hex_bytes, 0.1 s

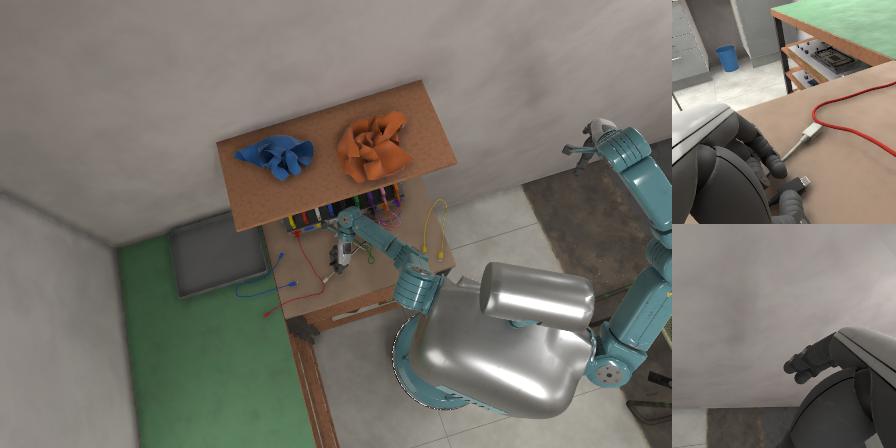R 511 999 517, 0 100 0, 39 0 92, 96, tips 15 -12 123, 21 106 124, 4 106 125. L -161 1650 414, -48 86 -14, -29 -1 96, 6, tips 18 -32 106, 18 -62 108, 6 -44 74. Base. Camera 1653, -9 94 33, 100 9 0

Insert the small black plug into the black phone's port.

800800800800800800000800800800800800800800800800803802826800800800F168007DE7FF80B8187FF800800800800800800
